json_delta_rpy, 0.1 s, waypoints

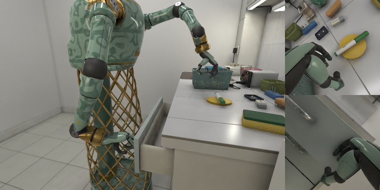R 186 -268 612, 48 21 -85, 85 14 51, 20, tips 13 16 91, 14 61 91, 5 37 62. L 435 31 844, -28 -16 -95, -95 -11 30, 20, tips 13 -16 90, 14 -63 91, 6 -36 62. Camera 359 -691 957, -28 92 -28, 96 29 -1

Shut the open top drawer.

{"right": {"position": {"x": 23.0, "y": -2.1, "z": 0.2}, "rotation": {"roll": -0.2, "pitch": -1.0, "yaw": -1.6}, "grip": 0.27, "thumb": {"thumb_x": 0.0, "thumb_y": 0.1, "thumb_z": -0.1}, "index": {"index_x": -0.5, "index_y": 2.8, "index_z": 1.1}, "middle": {"middle_x": 0.0, "middle_y": 0.0, "middle_z": 0.1}}, "left": {"position": {"x": 1.0, "y": -0.4, "z": -0.3}, "rotation": {"roll": 0.4, "pitch": -0.1, "yaw": 0.0}, "grip": 0.26, "thumb": {"thumb_x": -0.3, "thumb_y": -0.1, "thumb_z": 0.2}, "index": {"index_x": 0.0, "index_y": -0.1, "index_z": 0.0}, "middle": {"middle_x": 0.0, "middle_y": -0.2, "middle_z": -0.8}}}
